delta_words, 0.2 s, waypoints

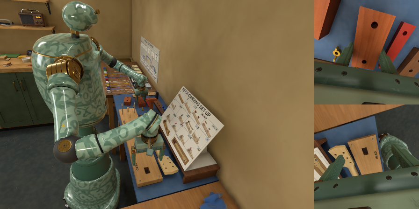R 5 597 522, 0 100 -1, -96 0 -28, 110. L -82 762 1308, 0 100 0, 92 0 39, 56. Base. Camera 1656, 4 51 86, 100 -8 0

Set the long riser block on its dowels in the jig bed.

R right 0 tipright 1 L up 4 tipaway 0 close 10 B500500500
